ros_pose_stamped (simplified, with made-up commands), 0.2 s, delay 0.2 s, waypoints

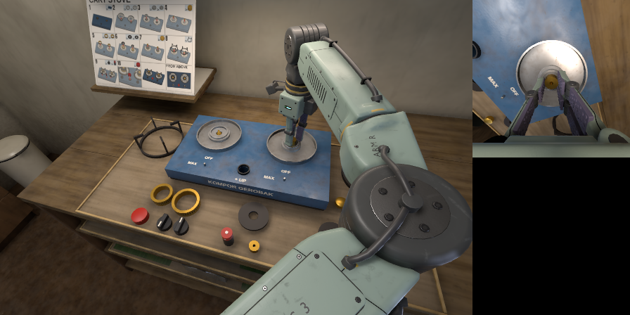R 830 126 114, 0 0 -100, 100 -3 0, 22. Base. Camera 390 -68 554, 49 46 -74, 62 -78 -8
pose: {position: {x: 0.8298, y: 0.1257, z: 0.1145}, orientation: {x: 0.719, y: 0.695, z: -0.002, w: 0.001}}
gripper: {position: 0.0223}
base: {forward: 0.0000, left: 0.0000, turn_left: 0.000}

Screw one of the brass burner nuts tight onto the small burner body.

pose: {position: {x: 0.8304, y: 0.1265, z: 0.1131}, orientation: {x: 0.546, y: 0.838, z: 0.001, w: 0.002}}
gripper: {position: 0.0311}
base: {forward: -0.0001, left: 0.0004, turn_left: 0.000}
